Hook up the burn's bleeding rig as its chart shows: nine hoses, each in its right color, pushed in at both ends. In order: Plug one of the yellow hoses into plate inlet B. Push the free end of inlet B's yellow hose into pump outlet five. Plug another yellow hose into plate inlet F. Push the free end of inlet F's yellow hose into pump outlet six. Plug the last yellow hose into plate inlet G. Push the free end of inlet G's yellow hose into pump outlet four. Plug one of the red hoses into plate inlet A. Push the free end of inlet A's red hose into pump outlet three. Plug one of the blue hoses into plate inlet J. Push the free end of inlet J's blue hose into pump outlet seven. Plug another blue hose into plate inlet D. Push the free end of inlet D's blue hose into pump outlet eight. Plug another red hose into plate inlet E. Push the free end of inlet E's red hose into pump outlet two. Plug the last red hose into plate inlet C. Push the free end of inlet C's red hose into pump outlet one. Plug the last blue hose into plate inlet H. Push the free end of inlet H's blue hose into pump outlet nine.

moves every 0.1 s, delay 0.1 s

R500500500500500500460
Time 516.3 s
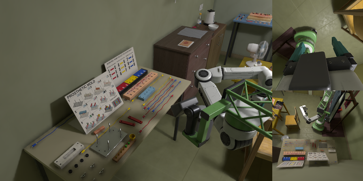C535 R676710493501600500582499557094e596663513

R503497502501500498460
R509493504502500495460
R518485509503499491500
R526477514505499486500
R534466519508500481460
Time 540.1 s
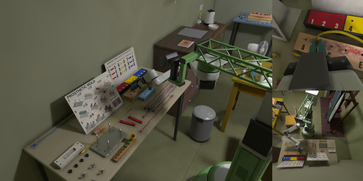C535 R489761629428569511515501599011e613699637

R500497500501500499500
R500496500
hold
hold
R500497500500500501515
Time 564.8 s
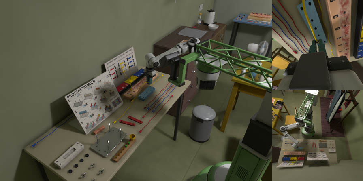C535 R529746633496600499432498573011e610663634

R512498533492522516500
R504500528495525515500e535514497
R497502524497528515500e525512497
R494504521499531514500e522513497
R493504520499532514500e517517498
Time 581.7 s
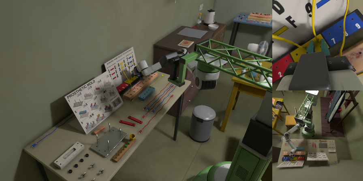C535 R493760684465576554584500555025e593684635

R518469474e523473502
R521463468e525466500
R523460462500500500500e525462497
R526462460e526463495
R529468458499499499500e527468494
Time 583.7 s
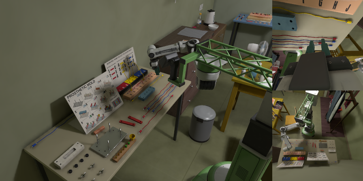C535 R549742663528596498524495597026e609666635

R509516528505470484500e480507499
R507516529506468485500e486509500
R506516530506468486500e490507500
R505516529506468486500
R504516527506469486500
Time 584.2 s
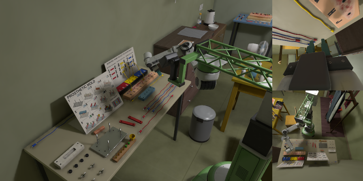C535 R554751678550583524468492594026e599671635

R504515525506471487500e504514503
R503513521505475489500e511515503
R502510517504479492500e512517504
R501507512503485494500e513515503
R501504507502491496500e508511502
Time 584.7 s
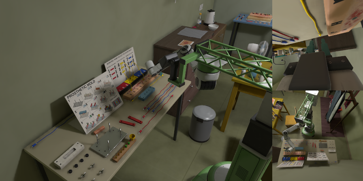C535 R557759692546567558422498563026e602678636

R501503503501496498500
hold
hold
hold
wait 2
R502501503500500501496
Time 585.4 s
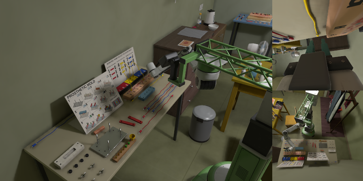C535 R557760694543564563417500556026e604681637

R504503506
R508507511
R510510515e506513501
R512511516500501500500e509520502
R511512514e507518501
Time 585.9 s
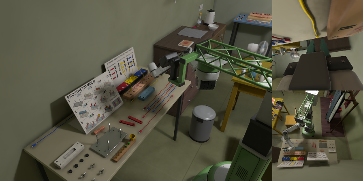C535 R561764699543564563418500557022e606684637

R508511511e502513501
R504510507
R502507503
R501506501500500500500
hold
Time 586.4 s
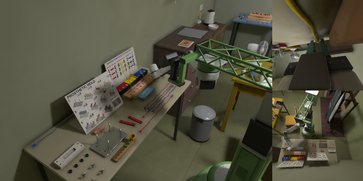C535 R564770704544565563418500557022e608690637

hold
R500499499500500500478
hold
hold
hold
hold
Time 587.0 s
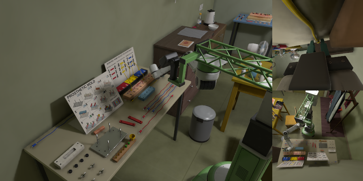C535 R564770704544565563418500557022e608691637

hold
hold
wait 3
R499496500
R498492499499502502500
R496486496496504505500
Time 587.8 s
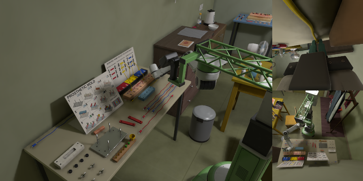C535 R563769704544565562418500558011e608691637

R495482493493507508500
R492479489489510512500
R489477486486513516500
R487475484484517520500
R486476483483519522500e508488500
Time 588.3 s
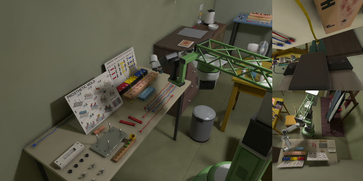C535 R559758698537583541431495572011e611685637

R486478483483518523500
R485481484484518523500
R485486485485518525500
R483490485488518526500
R482495486491518527500e533515497
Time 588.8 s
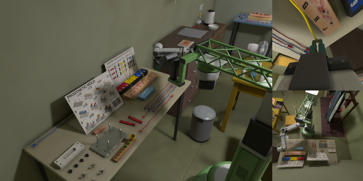C535 R550748690503600506463495593010e618683637

R480499486494518528500e537518495
R480502487495518529500
R480504487496518528500
R478506489497516525500
R477508490497514522500
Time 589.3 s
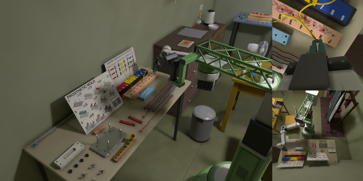C535 R540748682454589504499495600010e637695634

R476509493498510517500
R476510496499507512500
R478510499499504506500e490513499
R482509501500502502500e487504502
R488507502
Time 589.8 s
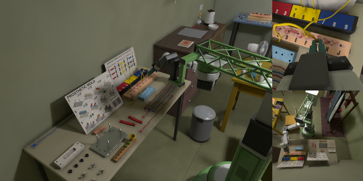C535 R527753680436576509514500599010e640710631

R492505501
R496502501
hold
hold
hold
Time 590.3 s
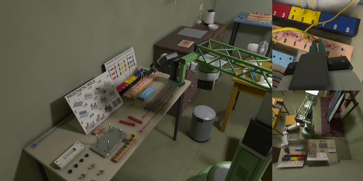C535 R524755681436576510515500599010e636711631

hold
hold
hold
R500502500
R500504499
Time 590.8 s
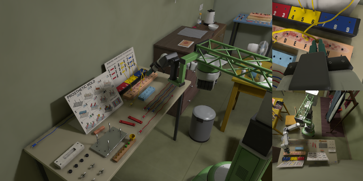C535 R524755681436576510515500599010e636711631

R500506499
R500507500
R499507500
R499505499
hold
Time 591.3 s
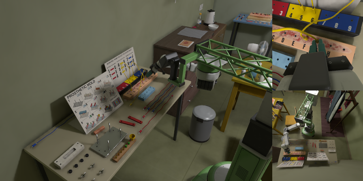C535 R524758681436576510515500599010e635713631

hold
hold
R501508499499500499500
R501514498498500498500
R501517497498500497500
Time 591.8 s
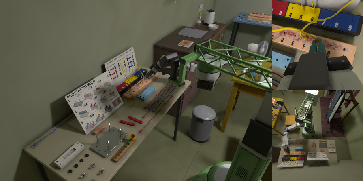C535 R524759681436576510515500599010e636714631

R501520496497499495500
R501522496
R501521496
hold
R501520496498500495500
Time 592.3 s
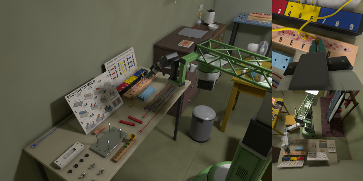C535 R524761681435576509514500599011e635715630

R500514497498500496500
R500508498499500497500
R500502499500500498500e499495502
R500497499500500499500
R500496499
hold
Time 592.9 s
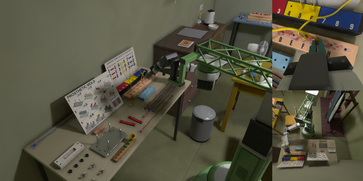C535 R524761681436576509515500599011e635714630

hold
R500497500500500501516
hold
R504495499
R508492498
R514490495500502499500
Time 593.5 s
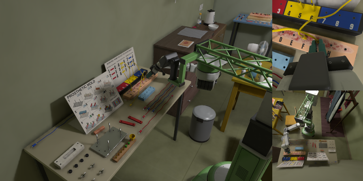C535 R524761681436577509515500599012e636714630

R515488490498504498500
R516485482496509496500
R514483474494514494500e514487499
R508484464492520491500
R501485458490524488500
